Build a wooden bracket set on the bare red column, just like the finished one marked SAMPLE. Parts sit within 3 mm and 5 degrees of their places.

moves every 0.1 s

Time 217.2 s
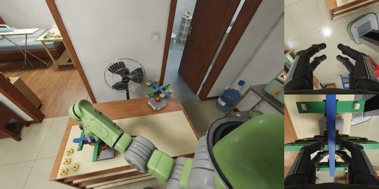C544 R436663328500600499515499401013t519486646i518515646m482515646r482486646e501615289 L358661247500600500599500485027t518522646i518479646m482479646r482521646e429622228 E475545

Rt500499500i500501500m500501500r500499500 Lt500499500i500501500m500501500r500499500
Rt500499500i500501500m500501500r500499500 Lt500497499i500504499m500505499r500496499
Rt500498500i500502500m500502500r500498500 Lt500501501i500497501m500497501r500503501
Rt500498500i500502500m500502500r500498500 Lm500498501r500502501
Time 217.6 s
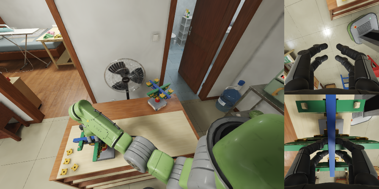C544 R436663328500600499515499401017t519484647i518517646m482517647r482484647e501615289 L358661247500600500599500485022t518519646i518482646m482482646r482519646e429622228 E475545

Rt500495500i500504500m500504500r500496500
Ri500504500r500496500
Rm500503500
hold
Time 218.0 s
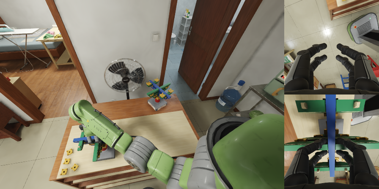C544 R436663328500600499515499401025t519480647i518521646m482520647r482480647e501615289 L358661247500600500599500485024t518520647i518480646m482480647r482520647e430622228 E475545

R501498500t500498500i500503500m500503500r500497500 L502500501
R501492500t500497500i500504500m500503500r500496500 L504503507500499500500
R502486500m500503500r500497500e499497501 L506507514500497500500e503499503
R503482500 L509513523500491500500
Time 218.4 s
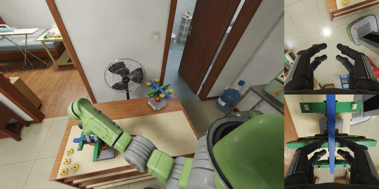C544 R437659328499600499515499401032t519477647i518524646m482523647r482476647e501614289 L360664251500600500599500489024t518520647i518480646m482480647r482520647e430622229 E475545

R507481501i500500501 L512519532500486500500
R518484506i500499500 L513523537500483501500
R531489510i500499500 L513523538500481501500
R542492514 L514523539501481500500
